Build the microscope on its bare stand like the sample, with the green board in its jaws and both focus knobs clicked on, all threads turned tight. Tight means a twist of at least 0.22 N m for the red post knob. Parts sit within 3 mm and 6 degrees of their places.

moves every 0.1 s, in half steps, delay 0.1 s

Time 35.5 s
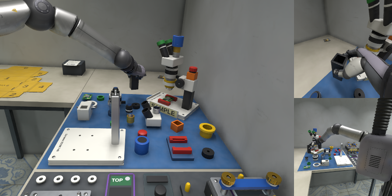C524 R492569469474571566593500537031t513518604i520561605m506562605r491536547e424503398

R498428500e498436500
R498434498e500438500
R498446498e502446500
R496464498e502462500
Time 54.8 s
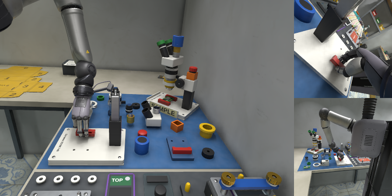C524 R457593383498600499507499400014t513527604i520554605m506553605r491536547e431482424

hold
R498504500
R498510500t501508498i499495499m499495498
R498512500t500503499i500498499m500498499
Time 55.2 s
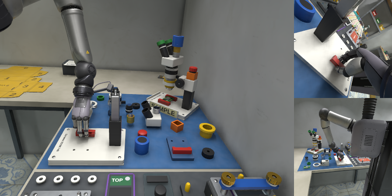C524 R457594383498600499507499400015t513526604i520554605m505553605r491536547e431482424

Rt500499500i500501500m500501500
Rt500498500i500503500m500502500
Rt500497500i500504500m500504500
Rt500496500i500504500m500504500
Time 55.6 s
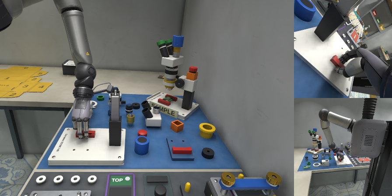C524 R457595383498600499507500400018t513525604i520555605m505555605r491536547e431483424

hold
Rt500495500i500503500m500503500
R500498500t500493501i500505501m500505501r500499501
R500484500t500492501i500506501m500505500r500499504
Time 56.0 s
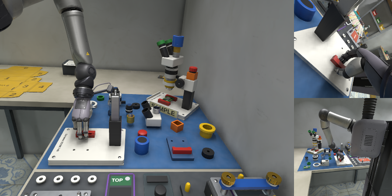C524 R457595383498600499507500400024t513522603i520558604m505559605r491536547e431483424

R502466504t500491501i500508501m500506500
R511448515t500496500i500503500m500502500r500499505
R526438533t499500500i500499500r500499505
R555434559i500498500m500499500e499448476
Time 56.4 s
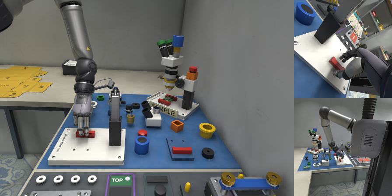C524 R459588385498600499507500400036t513515604i520564605m505563605r491534553e429477423

R586432581m500499500
R615434594t500501500r500500501
R637440591
R654450576
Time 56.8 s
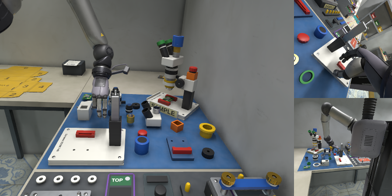C524 R476578399498600499507500400034t512516604i520562605m505563605r491534555e433472419

R665462551500498498500
R671480517e603544474
R671496481502498496500
R663514443
